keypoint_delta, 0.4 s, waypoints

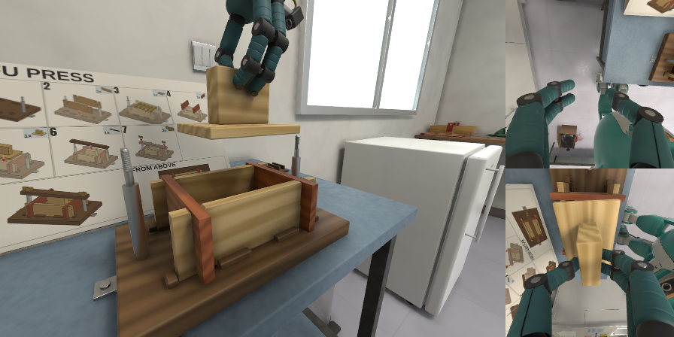R -18 -43 268, -19 97 -18, 64 -2 -77, 21, tips 0 -19 144, 12 19 146, -12 19 146. L -357 -94 -15, 0 100 0, 81 0 59, 44, tips 0 31 146, 12 -30 147, -12 -30 147. Base. Head -36 15. Camera 180, 0 26 97, 100 0 0

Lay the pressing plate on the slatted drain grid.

R491547494507499493485500514t500537476i500467484m500467484 L500500500503501503496501498t500500500i500500500m500500500 B500500500
